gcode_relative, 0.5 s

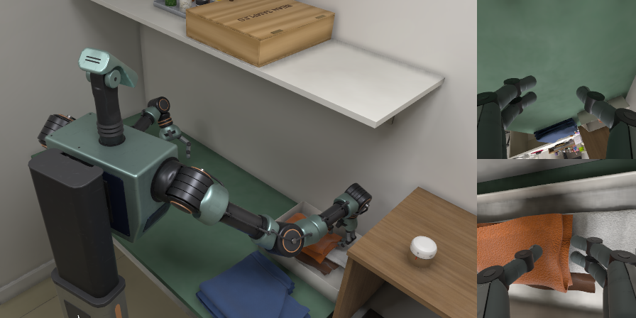R 554 -527 80, 15 19 -97, -27 -94 -22, 35, tips 0 -27 145, 12 26 146, -12 26 146. L 584 186 122, -11 -50 -86, 73 -62 27, 51, tips 0 34 145, 12 -33 147, -12 -34 147. Base. Camera -666 -780 1243, 71 39 -58, 51 -86 4

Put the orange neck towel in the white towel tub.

T1 G91 G1 X8.7 Y-9.0 Z2.2 A-8.1 B-0.2 C-0.5 S34.7
T2 G91 G1 X0.0 Y0.0 Z0.0 A0.0 B0.0 C0.0 S51.1
